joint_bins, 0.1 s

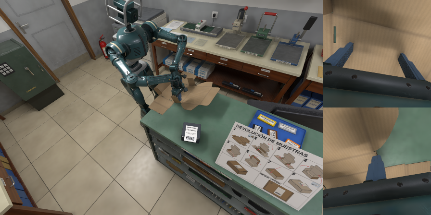R joints 76 24 -80 69 70 -83 45, 594 -144 929, 16 -1 -99, -1 -100 0, 0. L joints 81 13 -103 87 71 -72 78, 478 7 866, 18 0 -98, -1 -100 0, 105. Torso joints 432. Base. Camera 1018 -816 1786, -44 47 -76, 80 59 -10

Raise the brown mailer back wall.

128 131 128 136 126 128 132 0 128 128 128 128 128 128 128 244 128 128 128 128
